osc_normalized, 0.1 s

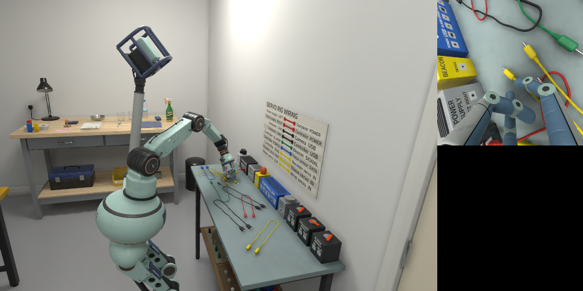R 526 283 40, 26 -53 -80, -34 73 -59, 26, tips 0 28 102, 15 9 147, -15 8 146. Base. Camera 4 -1278 795, 24 92 -32, 97 -25 3

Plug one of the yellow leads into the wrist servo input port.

[0.003, -0.025, -0.031, -0.005, 0.004, -0.012, 0.63, 0.000, 0.000, 0.000, 0.000, 0.000, 0.000, 0.000, 0.000, 0.000, 0.000, 0.000, 0.000]
